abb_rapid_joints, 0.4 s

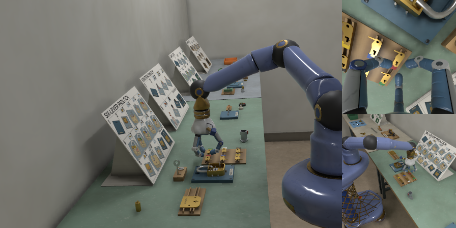R joints -81 -66 -115 90 -64 68 3, 319 -449 28, -1 0 -100, 92 -38 -1, 31, tips 0 -24 132, 21 12 132, -21 12 132. Torso joints 560. Base. Camera 707 1006 617, -18 -95 -27, -97 21 -10
MoveAbsJ [-81.4,-66.3,-115.2,89.7,-64.1,67.5,3.0], vmax, fine, tool0;
g_MoveTo 31.4;
Set_thumb [0.0,-23.7,132.5];
Set_index [20.6,11.6,132.3];
Set_middle [-20.7,11.6,132.2];
Set_torso [559.6];
Set_base [0.0,0.0,0.0];

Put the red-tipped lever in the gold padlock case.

MoveAbsJ [-81.6,-67.5,-116.3,90.2,-65.2,66.1,3.7], vmax, fine, tool0;
g_MoveTo 31.0;
Set_index [20.7,11.7,132.3];
Set_middle [-20.8,11.6,132.1];
Set_base [0.1,0.1,0.0];
